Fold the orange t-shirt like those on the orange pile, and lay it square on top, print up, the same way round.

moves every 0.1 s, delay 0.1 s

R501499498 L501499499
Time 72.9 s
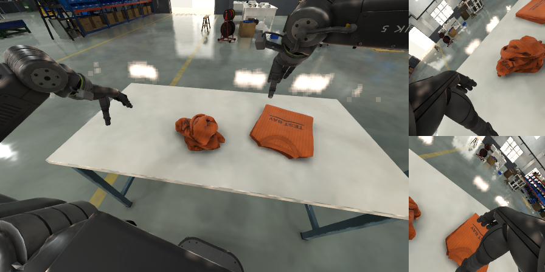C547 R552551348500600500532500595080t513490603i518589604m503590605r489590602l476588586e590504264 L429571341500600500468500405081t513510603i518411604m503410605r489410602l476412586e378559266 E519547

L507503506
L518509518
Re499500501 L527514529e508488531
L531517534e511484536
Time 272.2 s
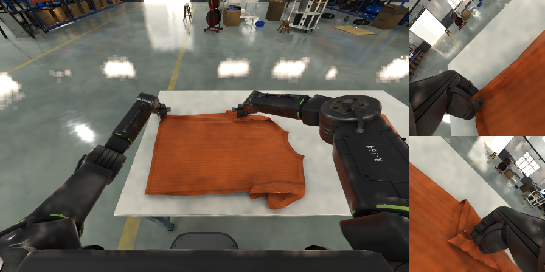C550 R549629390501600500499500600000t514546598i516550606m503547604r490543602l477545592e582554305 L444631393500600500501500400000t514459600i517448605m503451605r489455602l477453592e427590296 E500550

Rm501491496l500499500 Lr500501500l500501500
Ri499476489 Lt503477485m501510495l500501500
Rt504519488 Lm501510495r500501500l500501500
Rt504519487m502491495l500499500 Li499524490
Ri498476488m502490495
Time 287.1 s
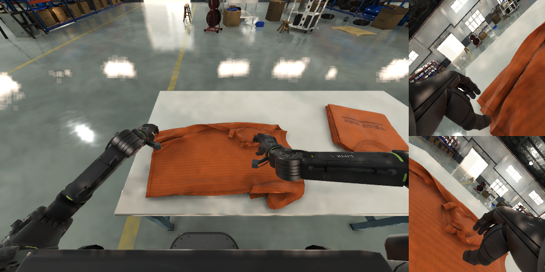C549 R556616333500594534500466594040t512513605i518566606m504566605r490566602l477568592e622554271 L445618347500596528501528404040t512487604i518435605m503434605r489434602l477433592e398604256 E500550

R525477511498500500500 L513471504
R522482510498500500500 L511476505
R514489506 L507485503
hold
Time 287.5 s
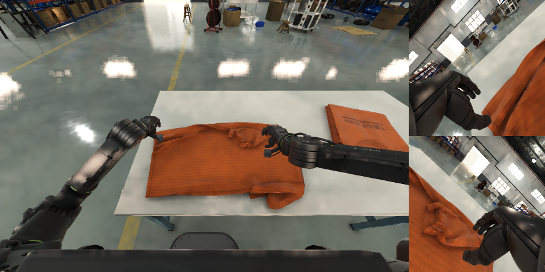C549 R564609337500595531500469595040t512513605i518566606m504566605r490566602l477568592e625551262 L449609349500596528501528404040t512487604i518435605m503434605r489434602l477433592e400603263 E500550

hold
hold
L496506507
L494512516e501498504
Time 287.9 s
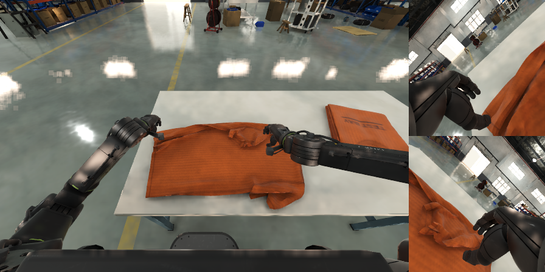C549 R565608337500595531500469595040t512513605i518566606m504566605r490566602l477568592e626551261 L450608349500596528501528404040t512487604i518435605m503434605r489434602l477433592e401603265 E500550

L492517523
L492518525
L491518525500500500500
L491517524
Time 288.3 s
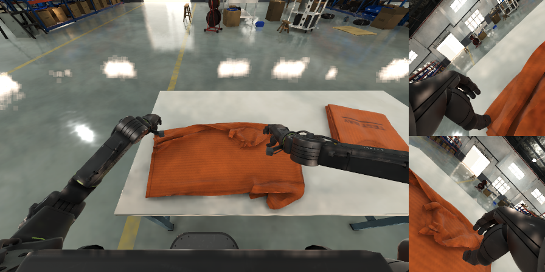C550 R565608337500595531500469595040t512513605i518566606m504566605r490566602l477568592e626551261 L447614357500596527501527404040t512487604i518435605m503434605r489434602l477433592e402603266 E500550

L491517524
L492518523
L494517516
L497516508
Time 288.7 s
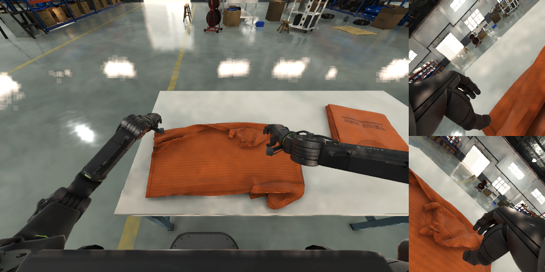C550 R565608337500595531500469595040t512513605i518566606m504566605r490566602l477568592e626551261 L444621366500596527501527404040t512487604i518435605m503434605r489434602l477433592e404603269 E500550

L498516501
L498515499
L498513500
L499511501
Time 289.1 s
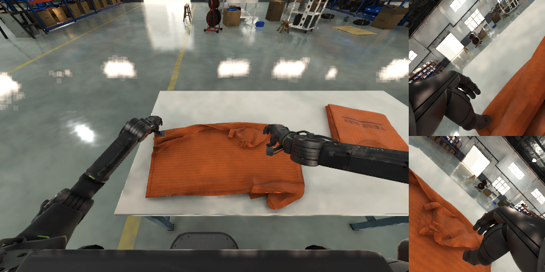C549 R565608337500595531500469595040t512513605i518566606m504566605r490566602l477568592e626551261 L444626367500596527501527404040t512487604i518435605m503434605r489434602l477433592e406605268 E500550

L500506505
L501503508
L501501511
L501501513
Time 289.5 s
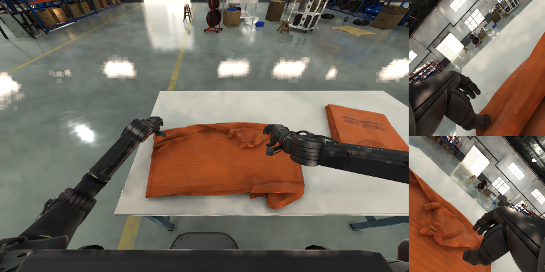C549 R565608337500595531500469595040t512513605i518566606m504566605r490566602l477568592e626551261 L444628369500596527501527404040t512486604i518435605m503434605r489434602l477433592e407605269 E500550

L501501513
L501501513
L501501513t501501500
L501501513
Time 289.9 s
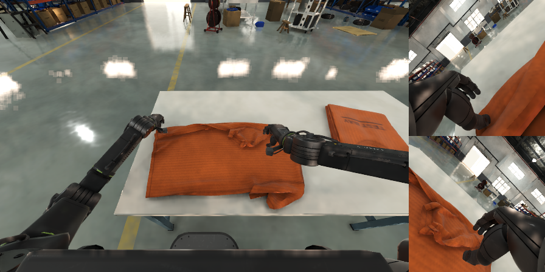C549 R565608337500595531500469595040t512513605i518566606m504566605r490566602l477568592e626551261 L444628374500596527501527404040t512486604i518435605m503434605r489434602l477433592e409605273 E500550

L501501513t501501501
L501500512t501501501
L500494508
L501487504
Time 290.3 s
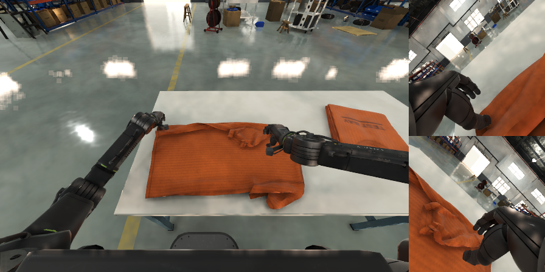C549 R565608337500595531500469595040t512513605i518566606m504566605r490566602l477568592e626551261 L444628378500596527501527404041t512488605i518435605m503434605r489434602l477433592e412604276 E500550

L508481502
L516478502
L521477502
L523478503t500499499
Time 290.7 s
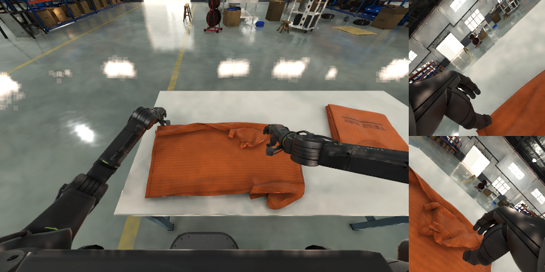C550 R565608337500595531500469595040t512513605i518566606m504566605r490566602l477568592e626551261 L448622379500596527501527404041t513488605i518435605m503434605r489434602l477433592e413602279 E500550

L523478503
L522480503
L515485501
hold
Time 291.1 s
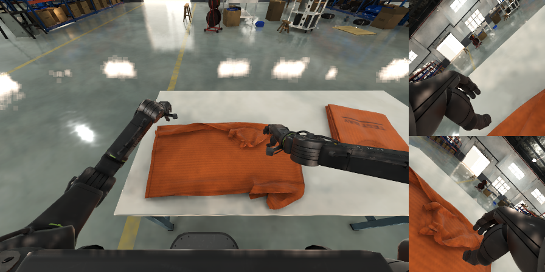C550 R565608337500595531500469595040t512513605i518566606m504566605r490566602l477568592e626551261 L456615381500596527501527404040t513487604i518435605m503434605r489434602l477433592e418601283 E500550

hold
L500499499
hold
L502500500
L513502503e509497506
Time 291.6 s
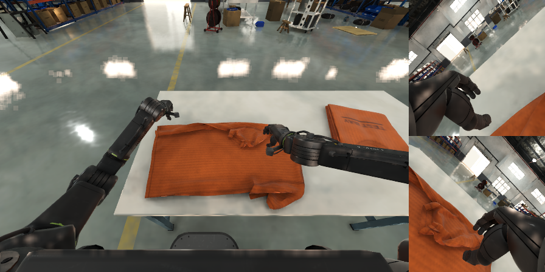C550 R565608337500595531500469595040t512513605i518566606m504566605r490566602l477568592e626551261 L457614381500596527501527404040t513487604i518435605m503434605r489434602l477433592e419600285 E500550

L526504507e519498511
L536505509e527498514
L540506509
L538506508
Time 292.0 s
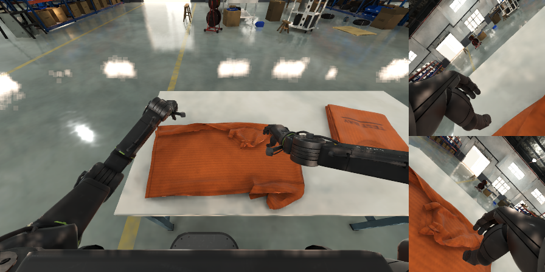C550 R565609337500595531500469595040t512513605i518566606m504566605r490566602l477568592e626551261 L465615383500596527501527404040t513487604i518435605m503434605r489434602l477433592e425600288 E500550

L535507507
L530509504
L526512501
L520513497
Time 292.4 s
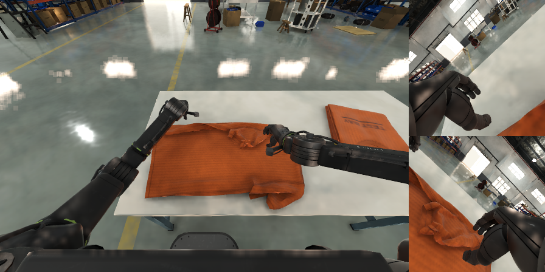C550 R565608337500595531500469595040t512513605i518566606m504566605r490566602l477568592e626551261 L477618386500596527501527404040t513487604i518435605m503434605r489434602l477433592e435600291 E500550

L516512493
L510509489
L506506485
L502503482
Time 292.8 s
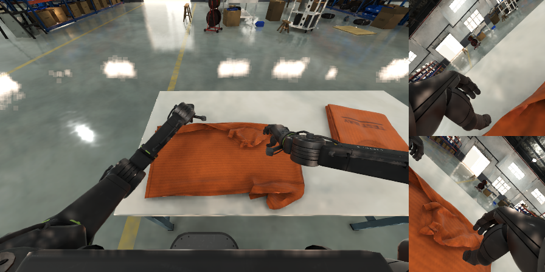C550 R565609337500595531500469595040t512513605i518566606m504566605r490566602l477568592e626551261 L484623385499596527501527404040t513487604i518435605m503434605r489434602l477433592e439602291 E500550

L500502480
L499500480
L498501480
L497500481
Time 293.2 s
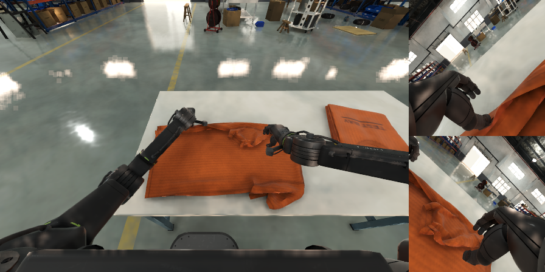C550 R565608337500595531500469595040t512513605i518566606m504566605r490566602l477568592e626551261 L485624378500596528501528404040t513487604i518435605m503434605r489434602l477433592e437605287 E500550

L497501481
L496501482
L495501482e489504491
L493501484
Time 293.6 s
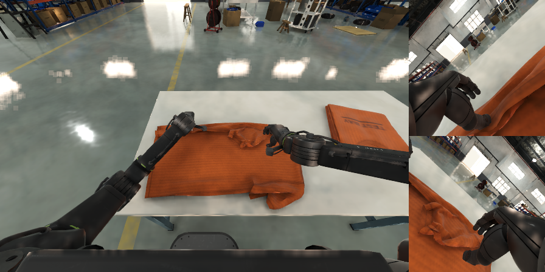C550 R565609337500595531500469595040t512513605i518566606m504566605r490566602l477568592e626551261 L484624372500596528501528404040t513487604i518435605m503434605r489434602l477433592e434608283 E500550

L492501485
L489502488
L487501490
L484501492
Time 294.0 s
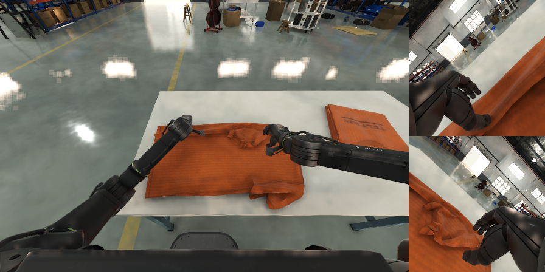C550 R565609337500595531500469595040t512513605i518566606m504566605r490566602l477568592e626551261 L482625367500596528501528404040t513487604i518435605m503434605r489434602l477433592e430610280 E500550

L483500494
L482501494
L482501494
L481501495
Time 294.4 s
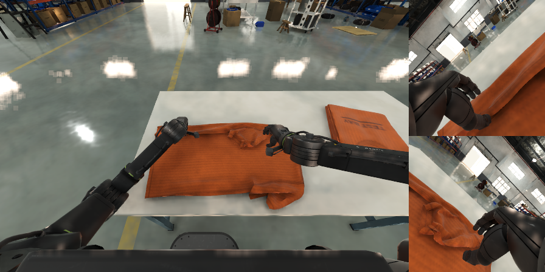C550 R565609337500595531500469595040t512513605i518566606m504566605r490566602l477568592e626551261 L476625365500596528501528404040t513487604i518435605m503434605r489434602l477433592e425610277 E500550

L481500495
L481500495
L481500495
L480500496
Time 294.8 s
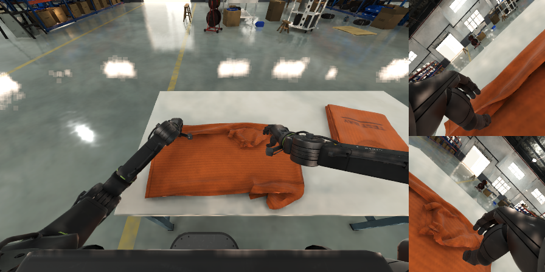C550 R565609337500595531500469595040t512513605i518566606m504566605r490566602l477568592e626551261 L470626363500596527501527404040t513487604i518435605m503434605r489434602l477433592e420610274 E500550

L480500496
L479500496
L480499496
L480499496
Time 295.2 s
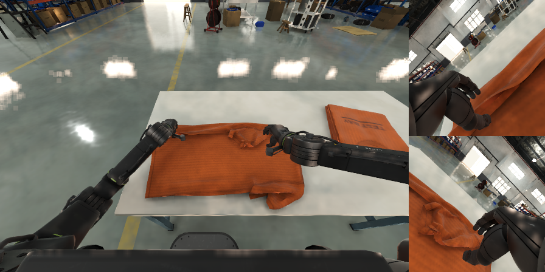C550 R565609337500595531500469595040t512513605i518566606m504566605r490566602l477568592e626551261 L463626362500596527501527404040t513487604i518435605m503434605r489434602l477433592e415609271 E500550

L480500495
L480500495e483494493
L479500496
L479499497
